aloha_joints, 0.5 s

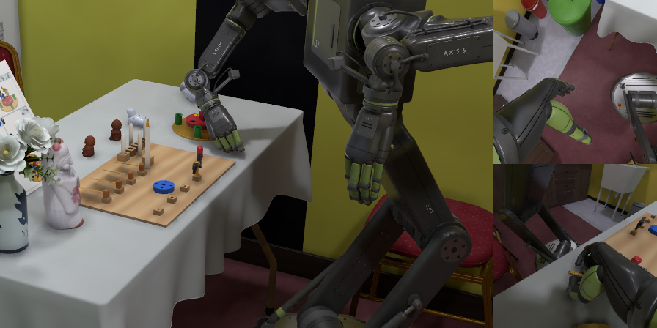R joints 44 73 -97 89 -52 63 91, 181 -350 744, -52 3 -85, 5 100 0, 12, tips 17 27 107, 18 66 107, 6 43 75, -10 40 66, -21 39 59. L joints 65 132 -69 136 101 -77 41, 140 430 1030, -47 -32 -83, -68 -47 56, 96, tips 15 12 123, 21 -106 124, 4 -106 125, -13 -107 122, -28 -104 102. Torso joints 451. Base. Camera 721 1685 1635, -24 -88 -41, -97 24 6
[1.132, 2.304, -1.206, 2.382, 1.759, -1.350, 0.722, 1.00, 0.015, 0.012, 0.123, 0.021, -0.106, 0.124, 0.004, -0.106, 0.125, -0.013, -0.107, 0.122, -0.028, -0.104, 0.102, 0.777, 1.282, -1.686, 1.550, -0.913, 1.100, 1.593, 0.13, 0.017, 0.027, 0.107, 0.018, 0.066, 0.107, 0.006, 0.043, 0.075, -0.010, 0.040, 0.066, -0.021, 0.039, 0.059, 0.451, 0.000, 0.000, 0.000]

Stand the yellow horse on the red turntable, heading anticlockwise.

[1.132, 2.305, -1.206, 2.382, 1.759, -1.350, 0.722, 1.00, 0.015, 0.012, 0.123, 0.021, -0.106, 0.124, 0.004, -0.106, 0.125, -0.013, -0.107, 0.122, -0.028, -0.104, 0.102, 0.786, 1.298, -1.683, 1.574, -0.920, 1.106, 1.608, 0.13, 0.017, 0.027, 0.107, 0.017, 0.066, 0.107, 0.006, 0.043, 0.075, -0.010, 0.040, 0.066, -0.021, 0.039, 0.060, 0.451, 0.000, 0.000, 0.000]
